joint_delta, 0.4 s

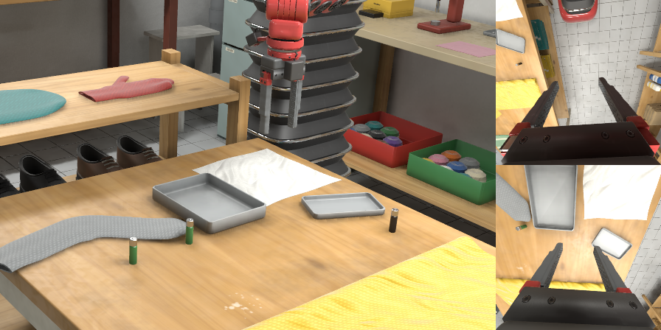R joints 11 14 37 14 52 -39 -45, 412 -580 1056, 1 0 -100, 2 100 0, 62. L joints 31 37 -33 5 23 -40 46, 593 -44 1271, 0 0 -100, 0 100 0, 80. Torso joints 869. Camera 1510 -1632 1581, -69 62 -38, 64 76 6

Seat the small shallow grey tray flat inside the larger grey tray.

R626448427565549529803470 L503502499498504502499500 T501
